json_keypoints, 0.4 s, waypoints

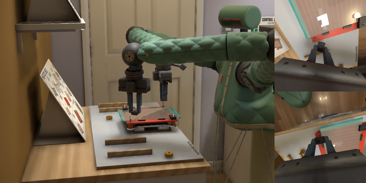R 547 304 110, -1 0 -100, -2 100 0, 31. L 700 500 117, 0 -1 -100, -87 49 0, 21. Base. Camera 872 1803 501, -13 -96 -23, -99 14 -1
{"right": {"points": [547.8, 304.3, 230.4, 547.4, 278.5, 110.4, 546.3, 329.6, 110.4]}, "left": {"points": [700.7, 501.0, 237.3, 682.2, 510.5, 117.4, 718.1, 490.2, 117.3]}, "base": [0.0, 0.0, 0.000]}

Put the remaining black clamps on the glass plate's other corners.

{"right": {"points": [548.0, 304.0, 230.5, 547.2, 293.4, 110.5, 546.8, 314.1, 110.5]}, "left": {"points": [709.1, 482.8, 240.5, 699.0, 482.3, 120.5, 719.2, 482.3, 120.5]}}
